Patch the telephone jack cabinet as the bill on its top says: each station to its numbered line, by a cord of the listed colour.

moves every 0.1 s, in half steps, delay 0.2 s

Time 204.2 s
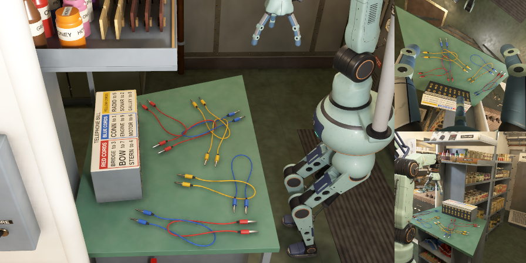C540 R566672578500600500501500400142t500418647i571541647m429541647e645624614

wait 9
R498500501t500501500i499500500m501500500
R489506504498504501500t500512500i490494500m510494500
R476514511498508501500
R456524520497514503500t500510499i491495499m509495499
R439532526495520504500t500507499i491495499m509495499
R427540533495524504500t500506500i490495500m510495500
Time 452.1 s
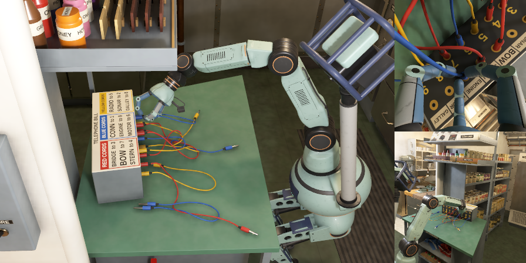C540 R455750562438563454454423456020t500483633i515508632m483509633e579692578

R516460503528506483500m502497499
R514458503530508483500t500501499
R512460504531508480500
R510462505531510480500
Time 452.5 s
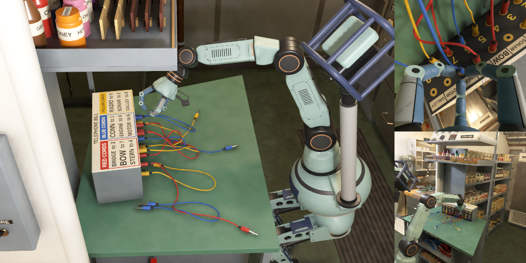C540 R459744563443574466447434446019t500483633i515508632m485510633e581690577

R508470504526510482500
R505480502517506488500
R503490501509504495500
hold
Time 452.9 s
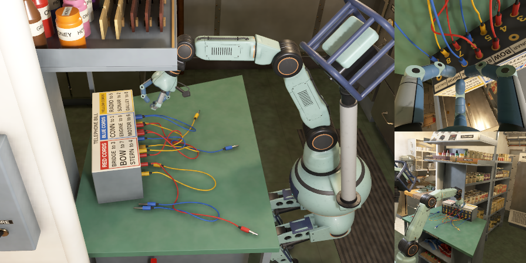C540 R461736565452587487436455438018t500483633i515508632m485508632e578692574

hold
hold
R509504497499510498500t500495500i504503500m495503500
R523508494501526496500
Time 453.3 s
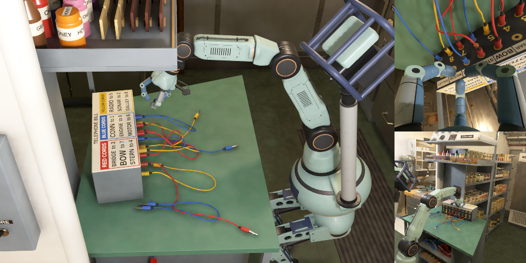C540 R462735565454588492434459437018t500483633i515508632m485508632e577693573

R543514489500546494500
R557522486499564492500
R566524483498576490500
R568526482498580490500
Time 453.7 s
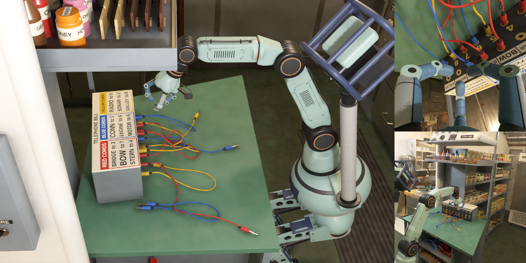C540 R467737564455589500422461451027t500479633i518511632m481511632e581691572

R566526483497580491500
R567524480495582491500
R567526480493582492500
R567528480491582493500
